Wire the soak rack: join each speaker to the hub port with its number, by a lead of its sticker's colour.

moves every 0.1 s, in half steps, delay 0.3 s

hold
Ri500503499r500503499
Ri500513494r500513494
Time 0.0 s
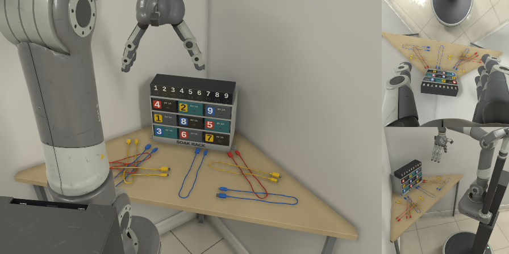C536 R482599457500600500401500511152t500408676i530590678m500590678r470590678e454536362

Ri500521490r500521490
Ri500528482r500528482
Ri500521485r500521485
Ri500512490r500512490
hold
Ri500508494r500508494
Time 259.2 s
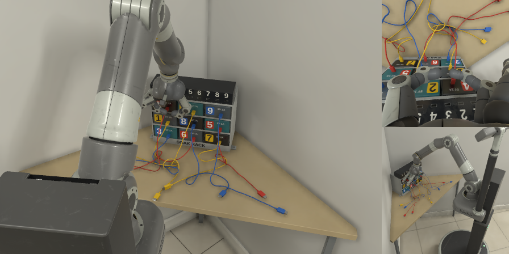C536 R482686521497598519405491531015t500480657i530624657m500518660r470625657e471558431

R584504419496544500500
R584506419496546500500
R585512421494548501500
R586514427494548501500
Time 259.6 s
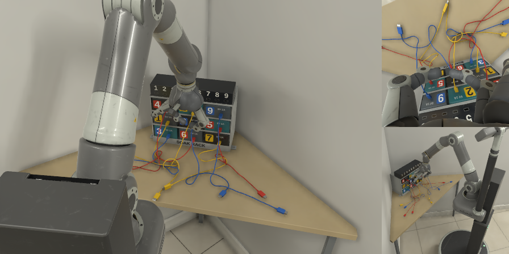C536 R500686503503599516421492561015t500480657i530624657m500518660r470625657e473552423

R588520431496550500500
R589526432496550500500
R588532435496552500500
R589536441496552502500
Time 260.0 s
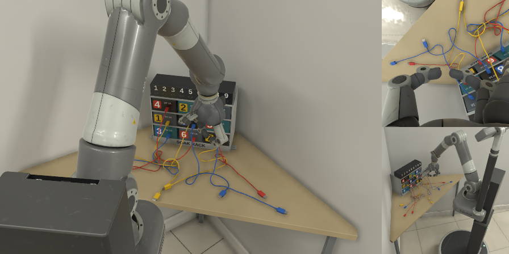C536 R519689486506599511449494586015t500480657i530624657m500518660r470625657e476551420

R587544447496552502500
R586550449496552502500
R586554454496552502500
R586556457498552501500
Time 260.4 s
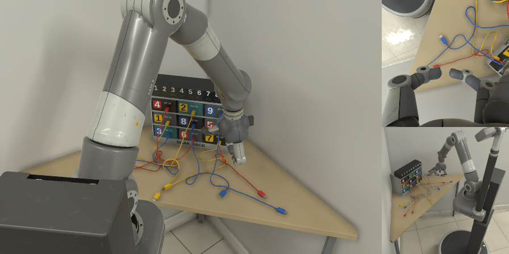C536 R539697472508600505487496599015t500480657i530624657m500518660r470625657e484556424

R582558458499552503500
R577558461499550503500
R565554470501540502500
R550550478501530502500e537548519
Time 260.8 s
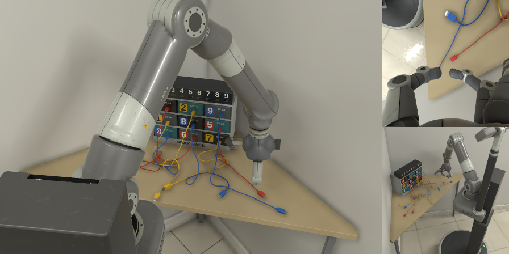C536 R556708464507600500522498597015t500480657i530624657m500518660r470625657e493564429

R533540485500520500500e525538516
R516528492499510498500
R507514496501504497500
R502504499
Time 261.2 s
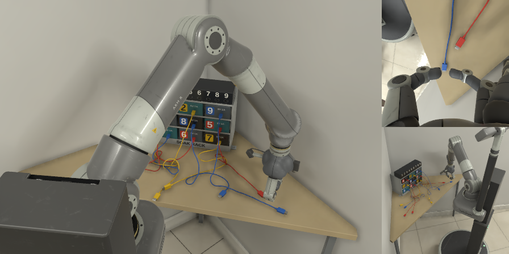C536 R569721457504600498550500586015t500480657i530624657m500518660r470625657e505578434

R498500501500500500500
hold
hold
R501520497
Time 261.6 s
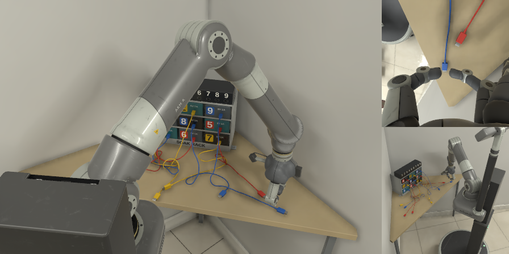C536 R570723457505600498552499585015t500480657i530624657m500518660r470625657e506579435

R501542497
R502554499
R502548499
R501538497
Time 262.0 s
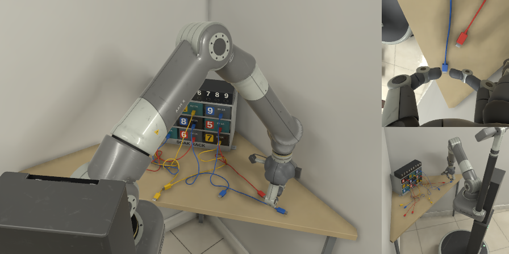C536 R570727456504600498552499585015t500480657i530624657m500518660r470625657e508582436

R502528499
R500518500
R500510500
R500504500
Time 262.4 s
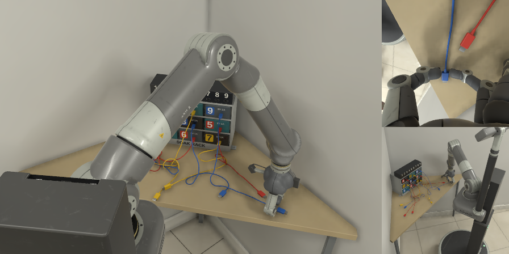C536 R571736456504600498552499585015t500480657i530624657m500518660r470625657e512588437

hold
Rt500500501
hold
Rt500503501m500496501
Rt500504500
Rm500495500
Rt500504500m500495500
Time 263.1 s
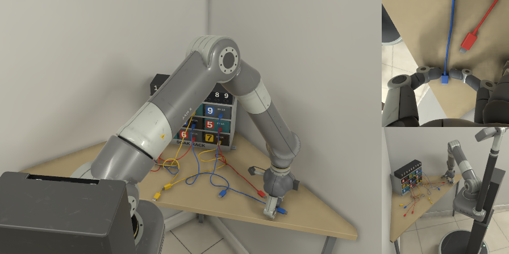C536 R571737456505600498552499586014t500480658i530624657m500518660r470625657e512589438

Rm500495500
Rt500498500m500495500
Rt500500499i500499501m500498499r500499501
Rt500503499i500495504m500496498r500494505
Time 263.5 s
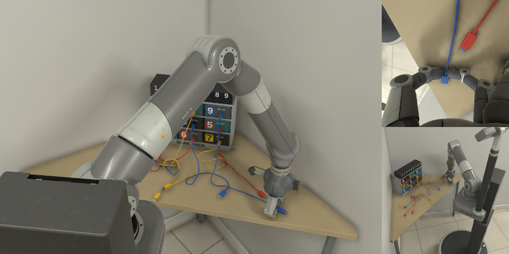C536 R571737456505600498552499586004t500484657i530624657m500512660r470625657e512589438

Ri500493506m500496498r500493506
R497494499i500492506r500493506
R498488501i500492506r500492506
R500480500t500502500i500492506r500492506
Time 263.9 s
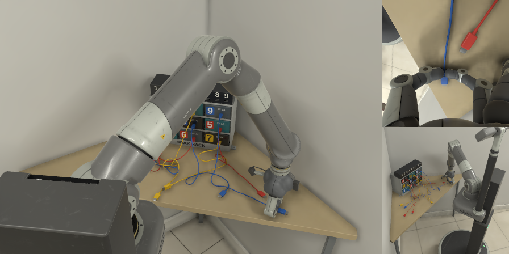C536 R571738456505600498552499586000t500486657i530621659m500508659r470620661e512589438

R500472500t500501500i500493505m500499500r500493505
R502466499r500495503
R502466499t500501500i500495503r500498501
R500480500i500498502
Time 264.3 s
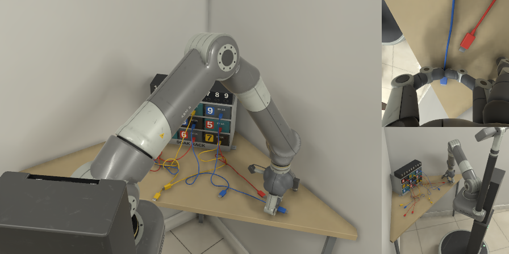C536 R570733456505600498552499586000t500487657i530613666m500508659r470612667e511586437

Ri500500501
Ri500501500m500498499
hold
R500498500t500502499i500501499m500497498r500501499
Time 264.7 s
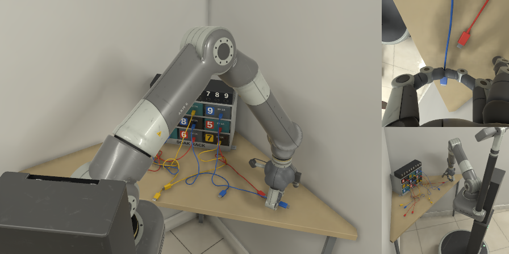C536 R571729456505600498552499586000t500487657i530610668m500508659r470610668e509583436

R496486502504496498500t500506497i500500499m500492495
R490472507509490495500t500508496i500498501m500488493r500497502
R483460516516480492500i500494503r500494504
R475452525523468492500t500508495i500493504m500487492r500493504
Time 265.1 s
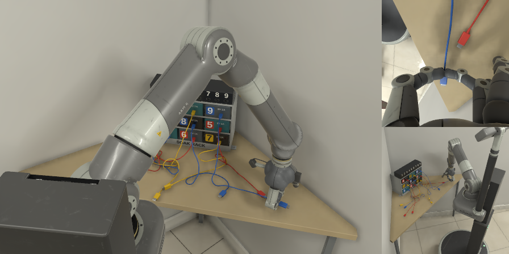C536 R570728457505600499551498586000t500487657i530610668m500508659r470610668e509582435

R466446534528458494500t500509495i500495503m500486492
R461442541529448496500i500498501m500485491r500498501e517446409
R457436548524442498500i500501500r500502499e509458427
R452434555516438500500t500510494i500503499m500484490r500503498
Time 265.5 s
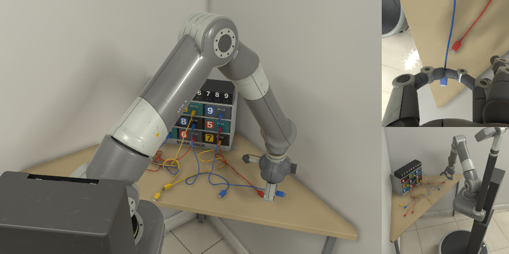C536 R565718462509598517530481594000t500488657i530604671m500508659r470603672e510570421

R450434556506434503500t500511493i500503498m500483489r500503498
R449436557497432504500i500502499m500482488
R449440561489434501500t500512493r500502499
R447442562486436499500m500481488
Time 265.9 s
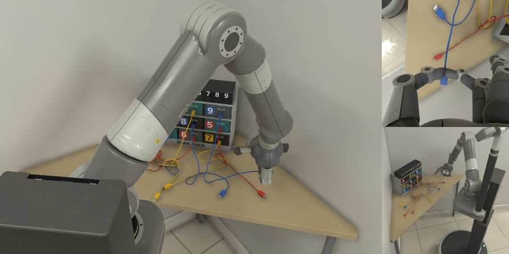C536 R555704474498595530484470594000t500488657i530606671m500508660r470605671e509562410

R448444564481436494500t500513492m500480487
R449448566479436491500i500499500m500479486r500499501
R447456571479438486500t500514491m500478485
R446460574481440481500i500499501r500498501
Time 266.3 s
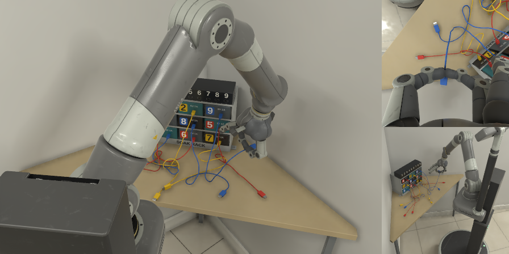C536 R543691487488598517440480577000t500488658i530607670m500508660r470607670e503561416

R450462576484442479500t500515491i500499501m500477484
R454466579487446480500t500515490m500476483r500498501
R466476577491456482500t500516490i500498501
R479484570493470488500t500516489i500498501m500475482r500498501
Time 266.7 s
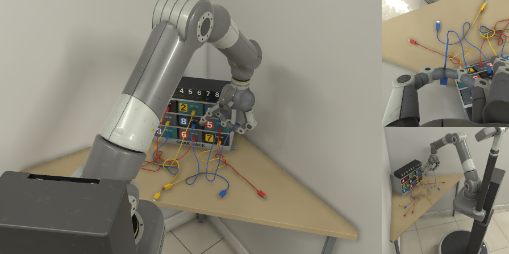C536 R532681502498600499410498543000t500488658i530606671m500508660r470606671e493563427

R492490554496482493500i500498501m500474481
R500496538t500517488i500498501m500473480r500498501
R503498519502498499500i500496502r500497502
R501500506t500515490i500493503m500476483r500492504
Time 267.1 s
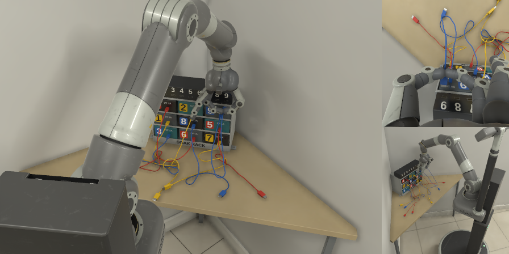C536 R527677517508599494402509519000t500489658i530604672m500508660r470604672e489569437

Rt500512493i500492504m500481488r500491504
Rt500511493i500493503m500482488
hold
hold
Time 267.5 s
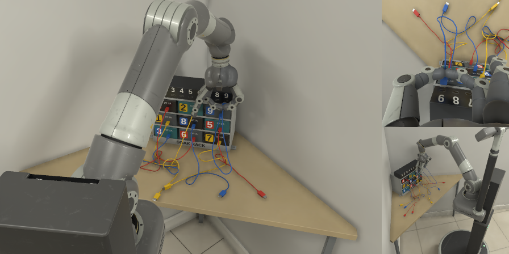C536 R527677520509599495402510518000t500488658i530598675m500508660r470597675e489570438

hold
hold
hold
R502500504498498501500
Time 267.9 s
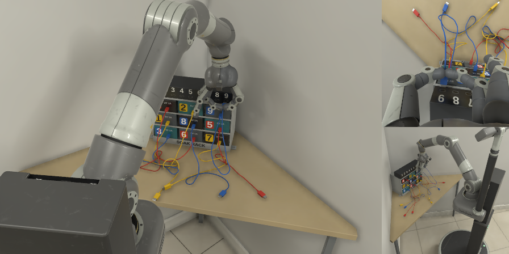C536 R527677520509599495402510518000t500488658i530594676m500508661r470594676e489570438

R505500509
R507500512497500499500
R503500510
R501500511
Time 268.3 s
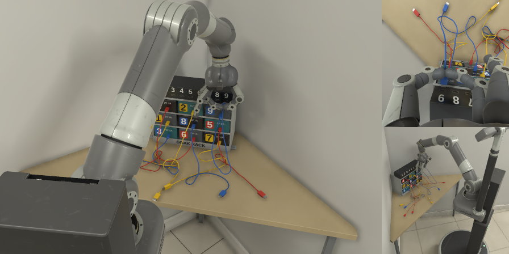C536 R528677521509599494402509518000t500488658i530594676m500508661r470594676e489571439

R502500508
R504500507
R501500506501498502500
R500500504503498501500
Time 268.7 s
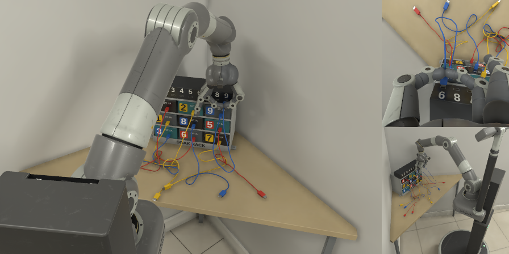C536 R529677523509599493402510518000t500488658i530594676m500508661r470594676e489574441

R502500504504498498500
R500500504504498498500
Rt500514491i500501500m500478485
R500498504503498501500t500516489m500475482
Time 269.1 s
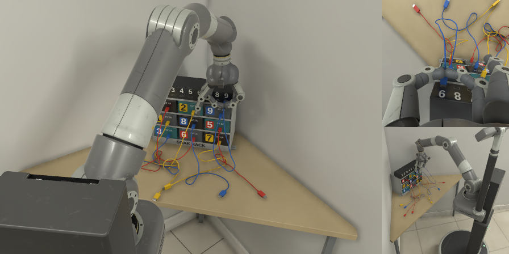C536 R529677524509599495402510517000t500488658i530594676m500508661r470594676e490574441

R502498508t500518487m500472479
R502498512502500499500t500520485m500469475
R503500519502500499500t500522483m500466472
R502498521t500523482m500465470
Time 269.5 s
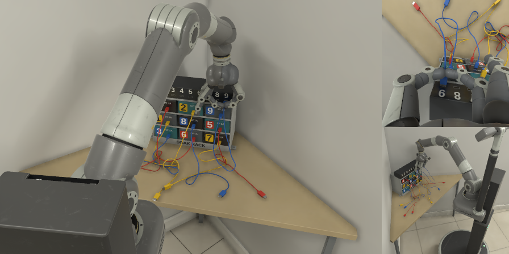C536 R529677524509600496402509516000t500489658i530595676m500508661r470594676e490573441

R504498520
hold
hold
hold
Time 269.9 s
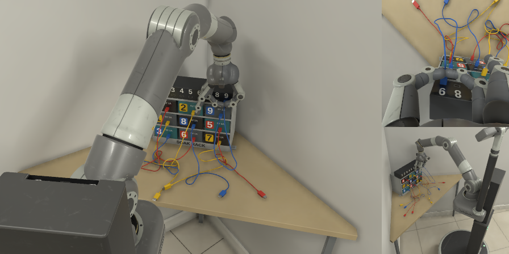C536 R529677525509600496402509516000t500489658i530595676m500508661r470594676e490575442

hold
hold
hold
hold
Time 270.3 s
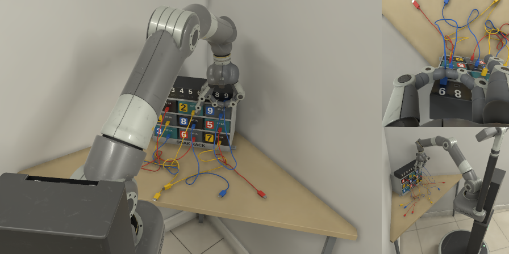C536 R529677525509600496402509516000t500489658i530595676m500508661r470594676e490575442

R503498510t500521484i500502499m500467473r500502500
R501500502t500511491i500513493m500481485r500506497
Rt500497497i500524485m500501496r500515492
R499500503t500491499i500522486m500510499r500519489
Rt500490500i500516489m500512500r500520487
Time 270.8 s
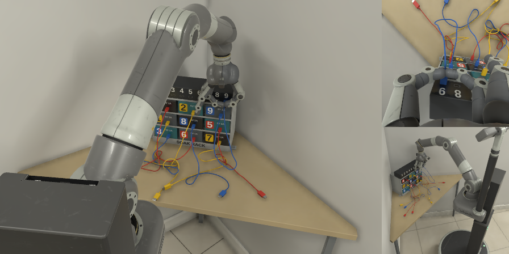C536 R529677525509600497402510516000t500489658i530596676m500508661r470595676e490574441

Rt500490501i500510492m500511502r500513491
R498500496t500495501i500506495m500505501r500508494
R497498490t500499500m500501500r500509493
R496486480500504500500m500499500r500508493
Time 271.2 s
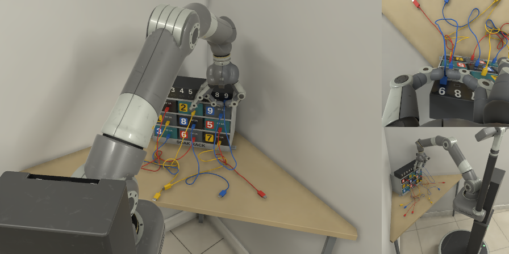C536 R529677526509600497402510516008t500483657i530618662m500514659r470613666e490574441

R495474469500510500500r500504496
R495466453500522500500r500501499
R494464438501536502500
R495468428501552502500
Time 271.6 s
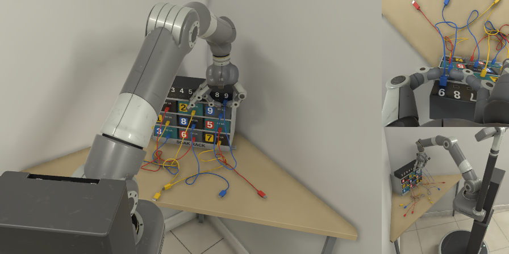C536 R528675522509600497402510518016t500479657i530624657m500519660r470625657e489570438

R497474422501564502500r500499501
R498480424501572502500
R498486428501574502500
R499492435501574502500
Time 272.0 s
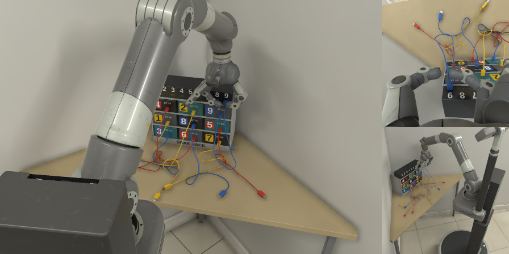C536 R527668508508600496413509548016t500479657i530624657m500518660r470625656e484559427

R500496441501576502500
R501502447503578501500
R501510452502578499500
R502518458500580500500
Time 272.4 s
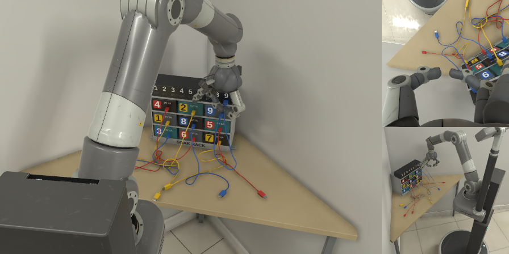C536 R527666493504600495452506588016t500479657i530624657m500518660r470625657e480552419

R503524467500580500500
R504530473501578497500
R504536478501578497500
R503542480501578497500
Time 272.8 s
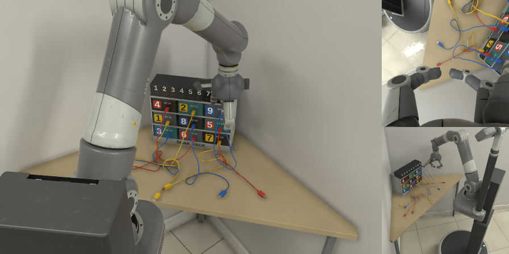C536 R527668484501600495504505600016t500479657i530624657m500518660r470625657e478550417

R504546486501578497500
R502550490501578497500
R502552495501578497500
R503556496499578498500
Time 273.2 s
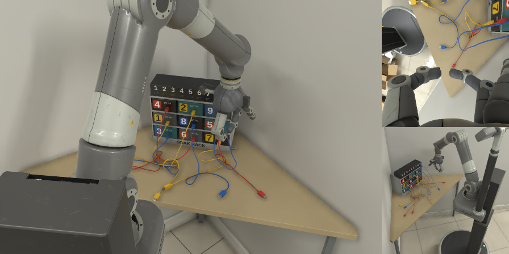C536 R528676479500600496560503580016t500479657i530624657m500518660r470625657e476551419

R504560500499576498500
R505562502500576496500
R504562503500576496500
R502562504499574498500
